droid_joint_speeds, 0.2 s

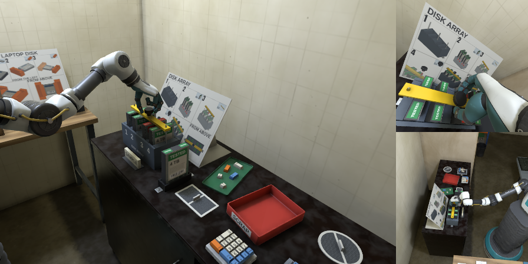R joints 52 11 60 -16 -83 39, 646 -403 197, 0 1 -100, 67 -74 -1, 37, tips 15 22 124, 24 74 125, 6 74 125, -10 40 63, -21 40 56. Torso joints 380. Base. Camera -205 -880 638, 84 26 -48, 32 -94 6

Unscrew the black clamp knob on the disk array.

[0.44, -0.19, -0.95, -0.74, -0.24, 1.53, 0.67, 0.000, 0.023, 0.005, 0.000, -0.029, 0.000, 0.005, -0.020, 0.002, 0.000, 0.000, 0.015, 0.000, 0.000, 0.010, 0.000, 0.000, 0.000, 0.00]
